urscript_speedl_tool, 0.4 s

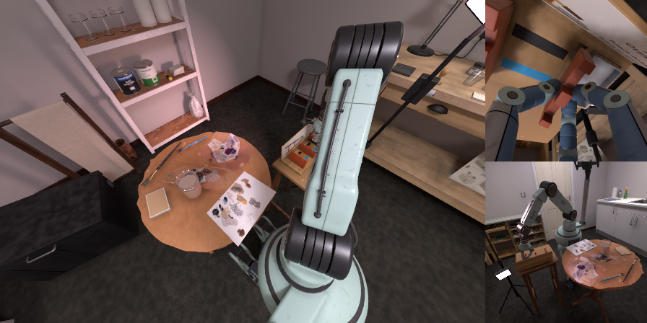R 392 621 581, 17 98 10, 68 -20 71, 7, tips 0 -14 147, 6 8 144, -6 8 144. Base. Head -45 55. Camera 665, 0 82 57, 100 0 0

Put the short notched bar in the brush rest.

speedl(in_tool([0.000, -0.002, 0.022, 0.00, 0.00, 0.00]), a=5)
rq_move(248)
set_thumb([0.000, 0.000, 0.000])
set_index([0.003, 0.000, 0.003])
set_middle([-0.003, 0.000, 0.003])
set_base([0.000, 0.000, 0.000])
set_head([0.00, 0.00])
